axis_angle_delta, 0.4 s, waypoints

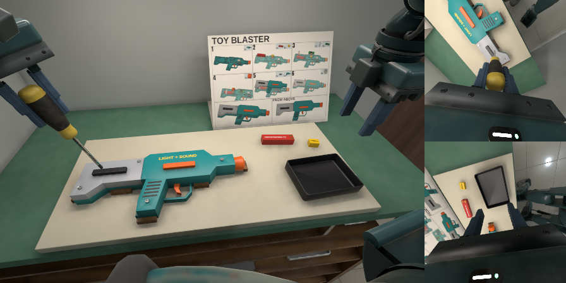R 316 -392 222, 0 0 -100, -98 21 0, 52. L 454 135 267, 0 -17 -99, -49 86 -15, 29. Base. Head -19 43. Camera 108 -27 459, 69 -24 -68, -33 -95 0

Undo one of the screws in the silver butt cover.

right position: 0.0 0.0 0.0; rotation: -0.64 0.71 0.30 0.3
left position: 0.1 3.8 0.1; rotation: 0.20 -0.10 -0.97 37.8; gripper: 0.0
base: 0.0 0.0 0.0
